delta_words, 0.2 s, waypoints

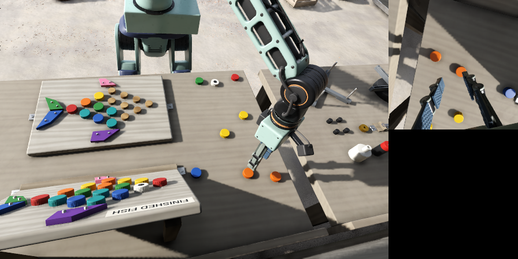R 265 562 285, 6 100 -6, -75 1 -66, 48. Base. Camera 639, 11 83 55, 99 -13 0

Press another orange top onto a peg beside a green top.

R right 46 down 6 near 18 tipnear 1 tipright 1 B500500500
